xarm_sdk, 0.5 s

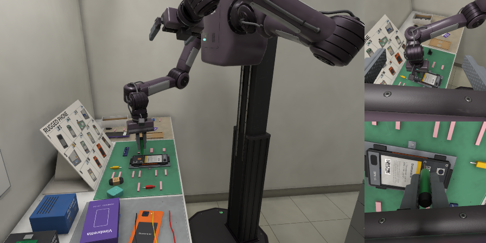R 438 -24 103, 0 0 -100, 100 4 0, 14. L 352 174 557, 15 -88 -45, -99 -11 -13, 110. Base. Camera 566 939 562, -30 -89 -34, -95 32 0
right.set_servo_cartesian([438.4, -24.1, 102.9, -179.9, -0.2, 92.0])
right.set_gripper_position(108)
left.set_servo_cartesian([352.0, 174.2, 557.0, -164.0, -62.1, -98.1])
left.set_gripper_position(850)
base.move(0.0, 0.0, 0.0)

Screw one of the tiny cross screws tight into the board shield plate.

right.set_servo_cartesian([436.8, -24.1, 100.2, -180.0, 0.0, 52.5])
right.set_gripper_position(1)
left.set_servo_cartesian([352.3, 174.2, 556.9, -164.1, -62.0, -98.0])
base.move(0.0, -0.1, 0.0)
